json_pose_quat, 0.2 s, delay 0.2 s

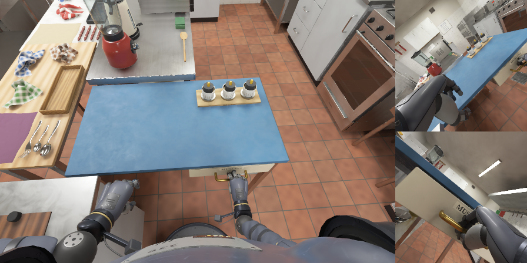R 395 -183 761, 76 -1 -65, 65 -1 76, 0, tips 15 46 121, 22 50 124, 5 44 120, -10 43 56, -22 42 51. L 274 173 1022, 24 -6 -97, -93 26 -25, 21, tips 15 -22 125, 15 -72 125, 7 -43 74, -10 -41 65, -21 -39 59. Base. Head -5 58. Camera 119 -7 1610, 53 -5 -85, -9 -100 0
{"right": {"position": [0.395, -0.183, 0.761], "rotation": [0.300, 0.645, 0.638, 0.294], "gripper": 0.000, "thumb": [0.015, 0.046, 0.121], "index": [0.022, 0.050, 0.124], "middle": [0.005, 0.044, 0.120], "ring": [-0.010, 0.043, 0.056], "little": [-0.022, 0.042, 0.051]}, "left": {"position": [0.274, 0.173, 1.022], "rotation": [0.079, -0.601, 0.789, -0.100], "gripper": 0.021, "thumb": [0.015, -0.022, 0.125], "index": [0.015, -0.072, 0.125], "middle": [0.007, -0.043, 0.074], "ring": [-0.010, -0.041, 0.065], "little": [-0.021, -0.039, 0.059]}, "base": [0.000, 0.000, 0.000], "head": [-0.088, 1.011]}

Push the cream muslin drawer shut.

{"right": {"position": [0.409, -0.183, 0.768], "rotation": [0.300, 0.646, 0.636, 0.296], "thumb": [0.019, 0.070, 0.109], "index": [0.020, 0.040, 0.118], "middle": [0.005, 0.040, 0.117], "ring": [-0.010, 0.043, 0.055], "little": [-0.022, 0.042, 0.050]}, "left": {"thumb": [0.015, -0.022, 0.124], "index": [0.015, -0.071, 0.125], "middle": [0.007, -0.044, 0.075], "ring": [-0.010, -0.041, 0.066]}}
